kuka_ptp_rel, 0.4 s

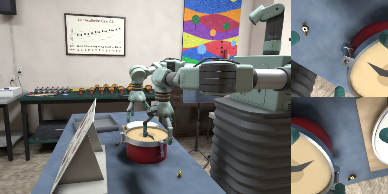R joints 95 50 -101 90 -117 99 -32, 536 -326 155, 1 0 -100, -75 -66 0, 120, tips 0 -68 147, 59 34 147, -58 34 147. L joints 92 7 -96 89 -120 102 32, 481 -42 154, 0 0 -100, 95 -32 0, 119, tips 0 67 147, 59 -34 147, -59 -34 147. Torso joints 387. Base. Camera 722 730 462, -21 -96 -18, -98 21 2

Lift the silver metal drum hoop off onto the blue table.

R: PTP_REL {A1 -3.61, A2 -0.21, A3 0.35, A4 0.22, A5 -0.78, A6 -3.24, A7 2.68}
R: GRIP(120.0)
L: PTP_REL {A1 -2.83, A2 -1.14, A3 -1.34, A4 -1.95, A5 -1.48, A6 -2.46, A7 0.26}
L: GRIP(119.8)
